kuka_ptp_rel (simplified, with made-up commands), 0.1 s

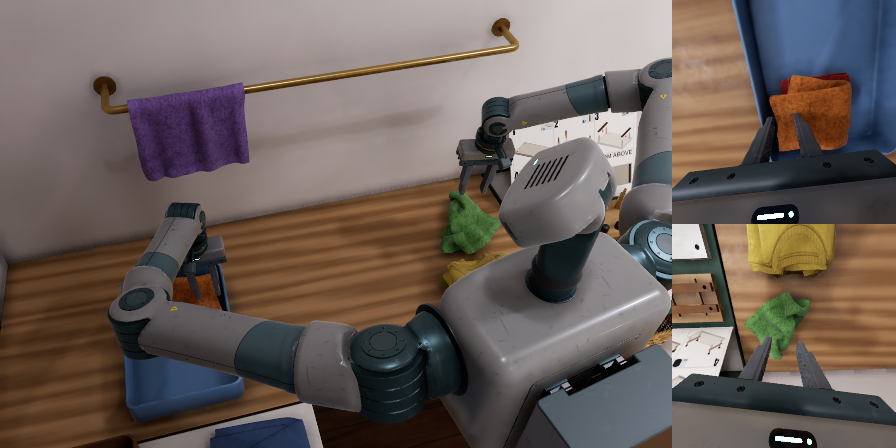R joints 104 49 -124 106 -95 62 -103, 615 -323 983, 14 -2 -99, 34 94 3, 46. L joints 73 47 -90 76 83 -74 19, 670 391 876, -1 -3 -100, 18 98 -3, 36. Torso joints 807. Base. Camera -296 489 2099, 62 -29 -73, -42 -91 0

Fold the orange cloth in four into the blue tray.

L: PTP_REL {A1 -0.39, A2 -0.21, A3 -0.01, A4 -0.41, A5 -0.14, A6 0.37, A7 -0.16}
